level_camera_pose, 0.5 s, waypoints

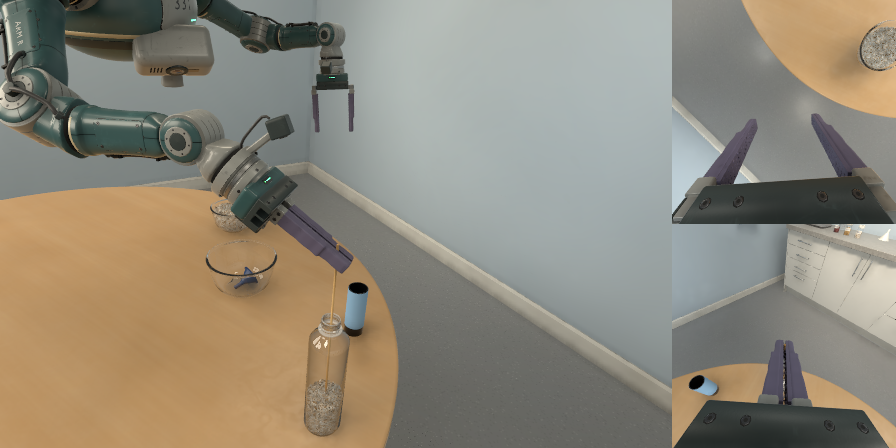R 27 276 444, 81 54 -24, -28 0 -96, 2. L 18 300 1152, 11 99 -13, -99 12 7, 80. Camera 569, 3 46 89, 100 -8 0
R507569361581554476472500404002 L504575538511599487401512507080

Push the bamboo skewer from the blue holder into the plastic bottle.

R507581361581554476472500404000
